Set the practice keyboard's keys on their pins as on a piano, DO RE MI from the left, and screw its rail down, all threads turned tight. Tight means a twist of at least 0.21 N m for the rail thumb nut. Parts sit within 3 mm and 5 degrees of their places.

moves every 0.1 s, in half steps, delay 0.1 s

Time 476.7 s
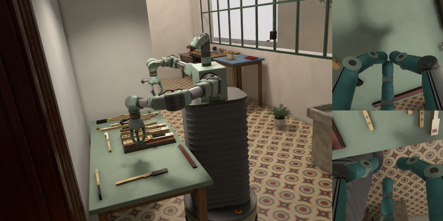C518 R467640772500600500546500589032t500476647i520512647m479512646e508588830 L444664616498600502476498597005t500512646i509495645m491495645e501597573

L501496527502500501500i501499501
hold
hold
hold
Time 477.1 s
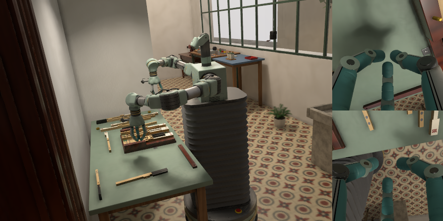C518 R467640773500600500546500589032t500476647i520512647m479512646e508588830 L443664625497600502476497597010t500513647i512494647m489494646e497597576

hold
L509502484500488500500t500503500i502499500m497498501
L517506467500472500500t500511500i510494500m490494501
L524508453500446500500t500519500i517490500m483490501
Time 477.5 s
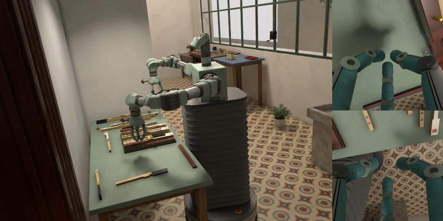C518 R467640773500600500546500589032t500476647i520512647m479512646e508588830 L443664625497600502475497597011t500513647i512493647m489494646e497597576

L527510447500424500500m485491500
L526508448500410500500
L524508450498402499500
L523508451500400497500
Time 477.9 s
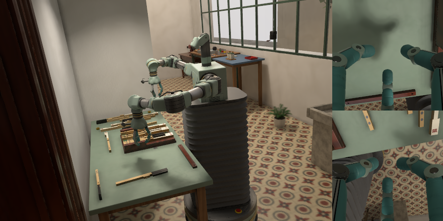C518 R467640772500600500546500589032t500476647i520512647m479512646e508588830 L447666617497600501442497582047t500532647i527484647m473484647e503600571

L523510451500400497500t500501500
L524508450500400500500
L524510450500400500500
L523508451500400500500
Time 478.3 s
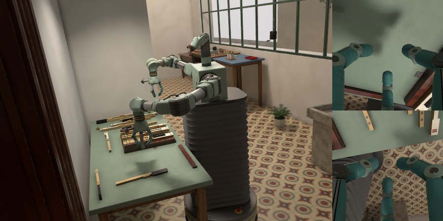C518 R467640772500600500546500589032t500476647i520512647m479512646e508588830 L451668608498600499405498532050t500533647i529484647m471483647e510603566

L523510451501400498500
L523508451501400498500
L523510451501400498500
L524508453500400500500
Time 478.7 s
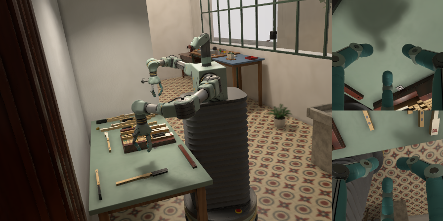C518 R467640772500600500546500589032t500476647i520512647m479512646e508588830 L454670601499600499401499483050t500533647i529484647m471483647e514605563

L524508453500400500500
L524508453500400500500
L523508451500400500500
L523510451501400498500
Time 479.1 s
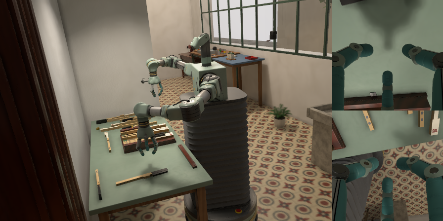C518 R467640772500600500546500589032t500476647i520512647m479512646e508588830 L458671593499600499426499433050t500533647i529484647m471483647e520608560

L523510451501402498500
L523508451502402501500
L524508453500402500500
L526508451500402500500
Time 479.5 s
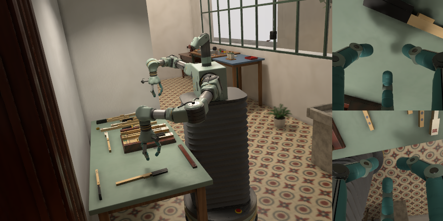C518 R467640772500600500546500589032t500476647i520512647m479512646e508588830 L462674584500600500480500402050t500533647i529484647m471483647e528610557

L524510450500408500500
L524510450500428500500
L521508457500452500500
L515502470
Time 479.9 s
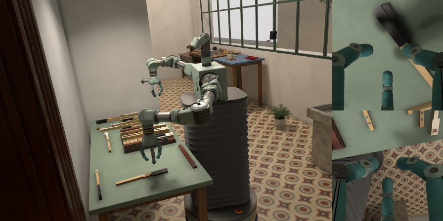C518 R467639772500600500546500589032t500476647i520512647m479512646e508588830 L465675577501600500524500403050t500533647i529484647m471483647e532611556

L509500487
L504498495499498502500
hold
hold
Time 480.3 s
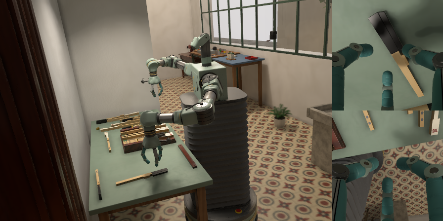C518 R467639772500600500546500589032t500476647i520512647m479512646e508588830 L467676573501600500534500406050t500533647i529484647m471483647e535611555

hold
L503508500
L503520500
L504538498500502500500
